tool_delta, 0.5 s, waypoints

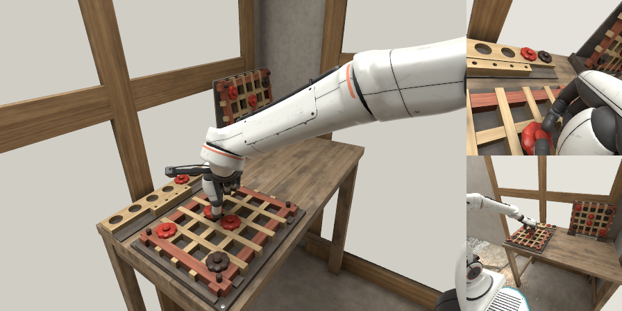R -78 464 617, -5 100 5, -12 -5 99, 4, tips 24 47 155, 26 83 157, 9 62 95, -14 59 84, -31 57 76. Base. Camera 524, -2 44 90, 100 6 0

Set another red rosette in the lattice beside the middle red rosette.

R500499508499501501497t500502499i500498499m500500500r500500500l501500500 B500499500
